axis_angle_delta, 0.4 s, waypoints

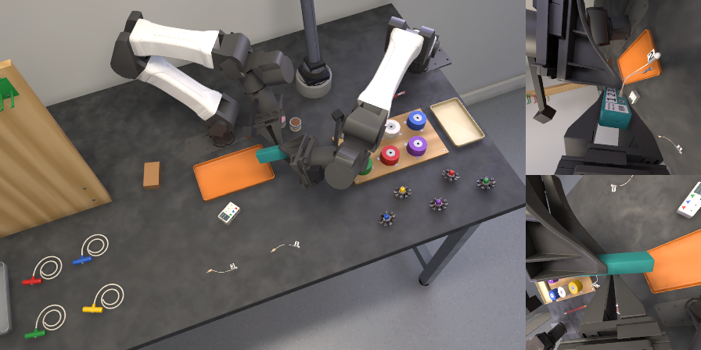R 234 -203 931, 45 19 -87, -28 -90 -34, 4. L 257 -198 942, -52 -75 -42, 45 18 -87, 29. Camera 802 -421 1863, -48 14 -87, 38 92 -6

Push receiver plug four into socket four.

right position: -0.2 0.0 0.0; rotation: -0.21 -0.70 -0.69 5.4; gripper: 0.0
left position: -0.1 -0.1 0.0; rotation: -0.49 -0.56 -0.66 0.5; gripper: 1.9
